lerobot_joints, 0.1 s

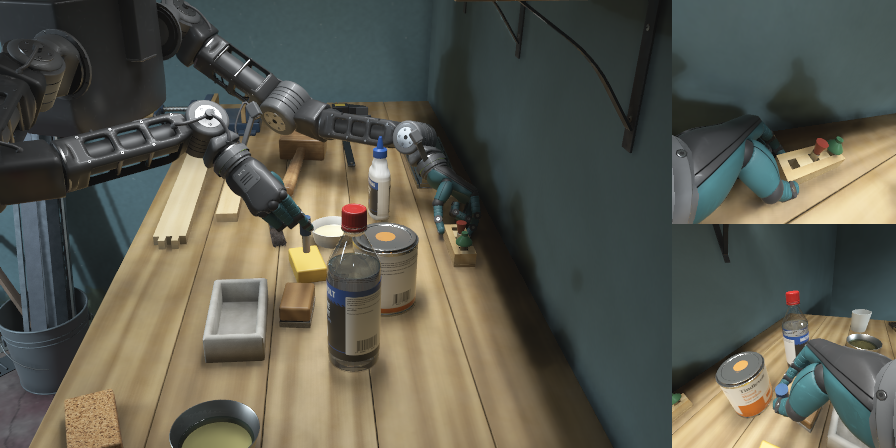R joints 59 70 -67 129 27 -76 132, 551 -269 139, 52 37 -77, 58 -81 0, 6, tips 15 32 124, 16 60 125, 7 45 63, -10 43 56. L joints 52 4 -33 48 47 -44 40, 761 10 20, 5 -72 -69, -98 -15 9, 22, tips 16 -21 124, 16 -72 125, 6 -45 63, -10 -43 56. Torso joints 525. Camera 913 -1207 633, -28 85 -44, 95 31 -1
{"right_j1.pos": 59.0, "right_j2.pos": 69.9, "right_j3.pos": -67.5, "right_j4.pos": 129.5, "right_j5.pos": 27.1, "right_j6.pos": -76.1, "right_j7.pos": 131.7, "right_grip.pos": 6, "right_thumb_x.pos": 14.9, "right_thumb_y.pos": 31.7, "right_thumb_z.pos": 123.9, "right_index_x.pos": 16.1, "right_index_y.pos": 60.2, "right_index_z.pos": 125.1, "right_middle_x.pos": 6.6, "right_middle_y.pos": 44.9, "right_middle_z.pos": 63.5, "right_ring_x.pos": -10.3, "right_ring_y.pos": 42.6, "right_ring_z.pos": 55.6, "left_j1.pos": 51.8, "left_j2.pos": 4.3, "left_j3.pos": -32.8, "left_j4.pos": 48.1, "left_j5.pos": 47.4, "left_j6.pos": -43.5, "left_j7.pos": 39.5, "left_grip.pos": 23, "left_thumb_x.pos": 16.0, "left_thumb_y.pos": -21.0, "left_thumb_z.pos": 124.2, "left_index_x.pos": 15.6, "left_index_y.pos": -71.7, "left_index_z.pos": 125.0, "left_middle_x.pos": 6.2, "left_middle_y.pos": -44.6, "left_middle_z.pos": 62.8, "left_ring_x.pos": -10.0, "left_ring_y.pos": -42.7, "left_ring_z.pos": 56.2, "t1.pos": 525.3}

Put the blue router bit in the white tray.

{"right_j1.pos": 56.7, "right_j2.pos": 78.2, "right_j3.pos": -65.8, "right_j4.pos": 132.2, "right_j5.pos": 28.1, "right_j6.pos": -75.2, "right_j7.pos": 134.8, "right_grip.pos": 0, "right_thumb_x.pos": 16.1, "right_thumb_y.pos": 42.7, "right_thumb_z.pos": 120.8, "right_index_x.pos": 17.5, "right_index_y.pos": 50.3, "right_index_z.pos": 122.0, "right_middle_x.pos": 6.6, "right_middle_y.pos": 44.9, "right_middle_z.pos": 63.4, "right_ring_x.pos": -10.3, "right_ring_y.pos": 42.6, "right_ring_z.pos": 55.5, "left_j1.pos": 51.9, "left_j2.pos": 4.3, "left_j3.pos": -32.8, "left_j4.pos": 48.1, "left_j5.pos": 47.4, "left_j6.pos": -43.5, "left_j7.pos": 39.6, "left_grip.pos": 7, "left_thumb_x.pos": 17.5, "left_thumb_y.pos": -37.3, "left_thumb_z.pos": 120.6, "left_index_x.pos": 17.4, "left_index_y.pos": -55.0, "left_index_z.pos": 121.0, "left_middle_x.pos": 6.2, "left_middle_y.pos": -44.6, "left_middle_z.pos": 62.7, "left_ring_x.pos": -9.9, "left_ring_y.pos": -42.7, "left_ring_z.pos": 56.1, "t1.pos": 525.4}
